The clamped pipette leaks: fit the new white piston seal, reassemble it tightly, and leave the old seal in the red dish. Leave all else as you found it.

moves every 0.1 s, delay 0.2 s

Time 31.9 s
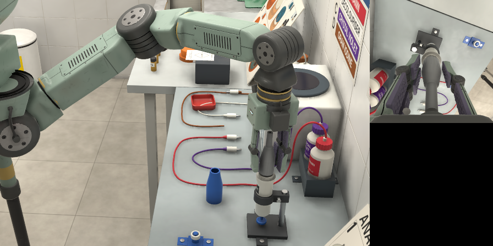C532 R535660472500600500401500486038e471617533

R500502500501557500500
R500501500500558500500
R500501500500553500476
R500500500500535500500e504510501
R500500500500513500500
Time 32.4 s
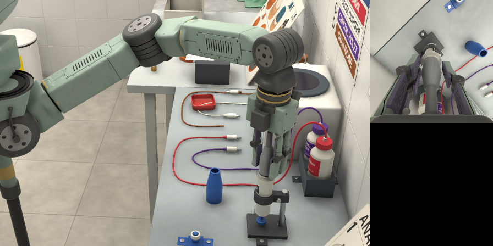C532 R535661471500600500435500576038e474622534

hold
hold
hold
R500500500500496500500
R500500500500477500500
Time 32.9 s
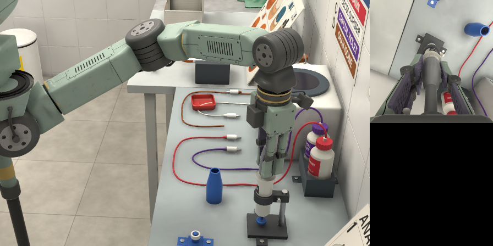C532 R535661471500600500462500593028e475625534

R500499500500457500500
R500499500500446500500
R500499500500443500500
R500498500500442500500
R500498500500443500500
